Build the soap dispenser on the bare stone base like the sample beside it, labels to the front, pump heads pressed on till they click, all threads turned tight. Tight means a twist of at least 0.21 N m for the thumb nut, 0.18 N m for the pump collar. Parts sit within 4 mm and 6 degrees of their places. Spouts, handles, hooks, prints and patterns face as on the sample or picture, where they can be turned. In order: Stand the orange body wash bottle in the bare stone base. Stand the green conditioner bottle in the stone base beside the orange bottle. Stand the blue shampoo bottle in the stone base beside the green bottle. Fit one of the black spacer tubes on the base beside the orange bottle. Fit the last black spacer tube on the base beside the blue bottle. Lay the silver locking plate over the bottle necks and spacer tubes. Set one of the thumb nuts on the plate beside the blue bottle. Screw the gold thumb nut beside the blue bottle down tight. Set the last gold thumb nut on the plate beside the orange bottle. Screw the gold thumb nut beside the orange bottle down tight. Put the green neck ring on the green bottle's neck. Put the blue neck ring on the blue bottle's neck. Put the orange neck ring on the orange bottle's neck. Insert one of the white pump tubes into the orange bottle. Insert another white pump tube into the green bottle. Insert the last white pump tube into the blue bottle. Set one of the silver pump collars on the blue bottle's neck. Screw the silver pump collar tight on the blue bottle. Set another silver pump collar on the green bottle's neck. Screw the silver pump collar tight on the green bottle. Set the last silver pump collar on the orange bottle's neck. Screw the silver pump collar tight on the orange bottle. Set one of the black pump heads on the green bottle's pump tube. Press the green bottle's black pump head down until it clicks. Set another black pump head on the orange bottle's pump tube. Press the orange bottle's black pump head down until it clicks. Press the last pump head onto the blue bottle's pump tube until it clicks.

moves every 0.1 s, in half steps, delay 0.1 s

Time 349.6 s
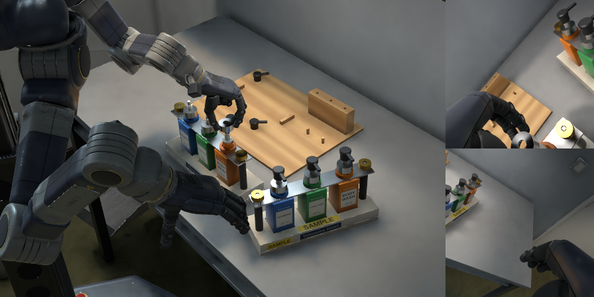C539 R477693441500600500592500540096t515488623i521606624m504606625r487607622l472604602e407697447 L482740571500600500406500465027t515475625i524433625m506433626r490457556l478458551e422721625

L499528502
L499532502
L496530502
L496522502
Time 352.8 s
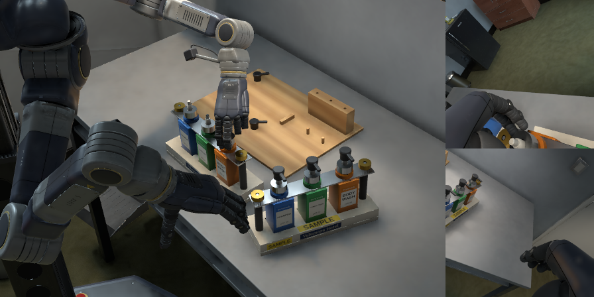C539 R477693441500600500592500540096t515488623i521606624m504606625r487607622l472604602e407698447 L482749571500600501503499600041t515481625i524426625m506425625r490460562l478461556e436699652

L496500499500400500500
L497498501500400500500r500500502l500500501
L499498502500400500500l500500501
L501498503500400500500l500500501
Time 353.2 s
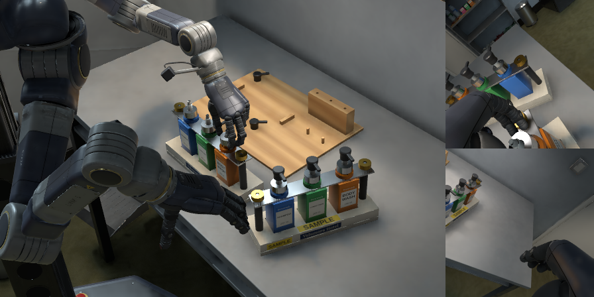C539 R477693441500600500592500540096t515488623i521606624m504606625r487607622l472604602e407697447 L482749571499600500434500575040t515481625i524426625m506425625r490460565l479461558e421708653

L501500503501400498500t500498500i500502500m500502500r500499501
L499502502503398499500t500494500i500505500m500505500
L498502503502400501500i500505500m500505500e508530415
L495502504502430501500t500495500i500505500m500505500
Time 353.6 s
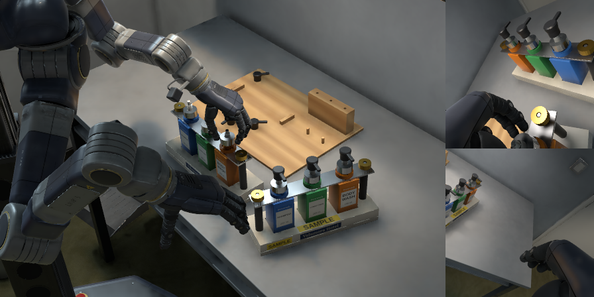C539 R477693441500600500592500540096t515488623i521606624m504606625r487607622l472604602e407697447 L482749570500600499400500499032t515477625i524430625m506429625r490460566l479461559e412723632

L497504505t500500499i500505500m500505500
L497504505503524502500i500505500m500501500
L497502505502570501500t501493499i499502500m500502499e484490547
L496500502500594500500t501485498i499504499m500504498r500500497l500499498
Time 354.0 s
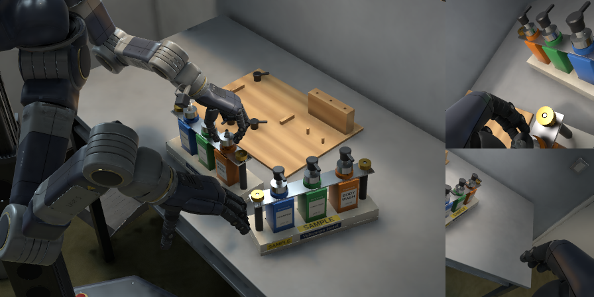C539 R478693441500600500592500540096t515488623i521606624m504606625r487607622l472604602e407697447 L482749570499600500400499503030t515478624i524433626m506431626r490460566l479461559e412723631

L496500502500600500500t501480495i498507497m500508497l501500497e521454585
L496502502500600500500i499510497r500500497l501499497
L498502503500600500500t500482495i499511497m500510497r500500497l501499498
L497502501500602500500r500500497l501499498
